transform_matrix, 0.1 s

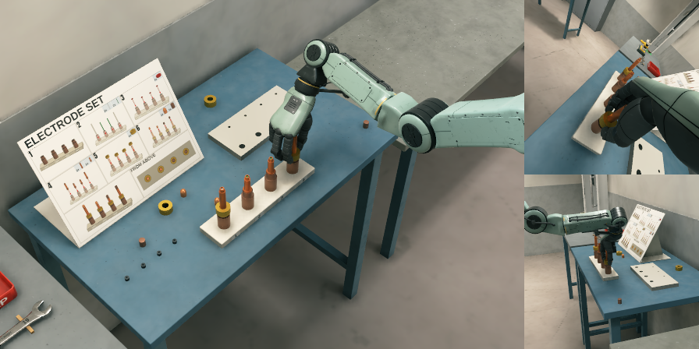R 704 -9 89, 0 0 -100, 4 100 0, 29, tips 19 31 148, 31 80 150, 8 78 150, -13 49 79. Base. Camera -47 1037 1402, 43 -52 -74, -77 -63 0
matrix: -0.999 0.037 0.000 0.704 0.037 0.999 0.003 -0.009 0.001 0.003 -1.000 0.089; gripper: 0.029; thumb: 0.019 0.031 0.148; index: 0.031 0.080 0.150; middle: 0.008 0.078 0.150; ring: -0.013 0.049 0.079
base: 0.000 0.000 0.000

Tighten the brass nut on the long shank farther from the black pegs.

matrix: -0.961 0.277 0.000 0.703 0.277 0.961 0.003 -0.010 0.001 0.003 -1.000 0.089; gripper: 0.014; thumb: 0.020 0.040 0.147; index: 0.030 0.077 0.149; middle: 0.008 0.077 0.149; ring: -0.013 0.049 0.076
